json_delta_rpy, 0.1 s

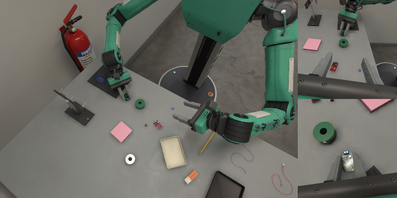R 627 -141 16, 25 56 -79, 91 -41 0, 24. L 595 152 188, 1 -85 -52, -100 4 -9, 66. Camera 874 206 768, -36 -28 -89, -62 78 0

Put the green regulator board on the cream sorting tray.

{"right": {"position": {"x": -0.4, "y": 4.1, "z": 13.0}, "rotation": {"roll": 0.0, "pitch": 0.1, "yaw": -1.0}, "grip": 0.00}, "left": {"position": {"x": -0.2, "y": -2.3, "z": -1.0}}}
